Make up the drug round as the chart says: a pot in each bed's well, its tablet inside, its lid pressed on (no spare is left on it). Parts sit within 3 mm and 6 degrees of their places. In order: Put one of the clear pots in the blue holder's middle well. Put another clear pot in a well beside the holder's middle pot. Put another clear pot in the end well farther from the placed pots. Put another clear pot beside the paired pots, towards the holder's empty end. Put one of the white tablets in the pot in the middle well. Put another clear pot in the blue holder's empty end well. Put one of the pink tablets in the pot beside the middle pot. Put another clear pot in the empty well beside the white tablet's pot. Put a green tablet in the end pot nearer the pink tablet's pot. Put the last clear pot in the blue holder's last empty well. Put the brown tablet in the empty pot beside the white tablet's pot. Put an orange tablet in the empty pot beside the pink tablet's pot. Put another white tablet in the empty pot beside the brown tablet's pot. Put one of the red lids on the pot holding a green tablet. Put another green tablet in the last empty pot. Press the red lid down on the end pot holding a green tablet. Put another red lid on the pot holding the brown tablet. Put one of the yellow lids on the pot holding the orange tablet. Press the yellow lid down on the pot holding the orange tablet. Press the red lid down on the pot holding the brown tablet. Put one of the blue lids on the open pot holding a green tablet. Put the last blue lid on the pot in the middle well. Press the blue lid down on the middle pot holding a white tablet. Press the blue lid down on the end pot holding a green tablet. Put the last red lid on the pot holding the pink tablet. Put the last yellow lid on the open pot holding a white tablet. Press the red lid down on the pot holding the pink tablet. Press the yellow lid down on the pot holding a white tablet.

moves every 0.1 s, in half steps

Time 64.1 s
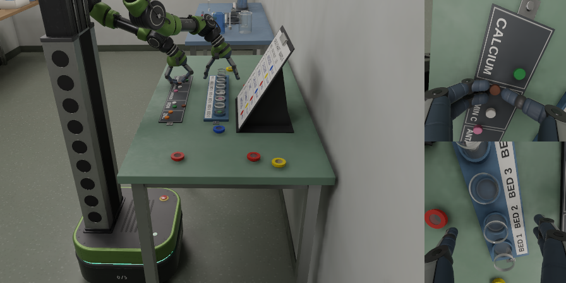C529 R507646670500600500402500518126t500425646i512573647m488573647e441565607 L459656674506600501598494518017t500518629i512483630m488483631e362564687

R484442477t500512500i500488500m500488500
R462440445501502498500i500489499m500489499 Lt500496500i500505500m500505500
R441460414499502497500t500509499i500491499m500489499 Lt500496500i500505500m500505500
R425482392499504497500t500510499i500490499m500488500 Lt500496500i500505500m500505500
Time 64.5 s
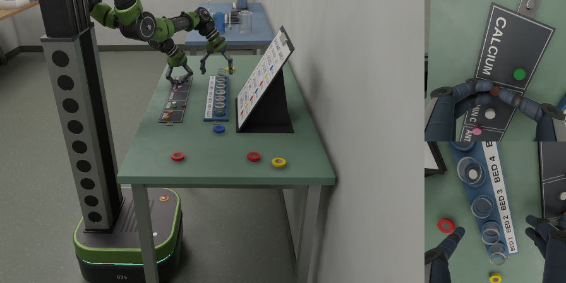C529 R501637660501600500402501519102t500439646i512558647m488558646e433572596 L459656674506600501598494518007t500513629i512489631m488489631e363564687

R420490384t500510499i500488500m500487500 Lt500499500i500500499m500500499
R420496384498502499500t500511500i500488500m500487499 L497500498t500498498i500501498m500501498
R422500385498502499500t500512497i500487495m500488494 Lt500498498i500502498m500501498
R422500385497504498500t500512493i500488491m500487488 Lt500497498i500503499m500503499
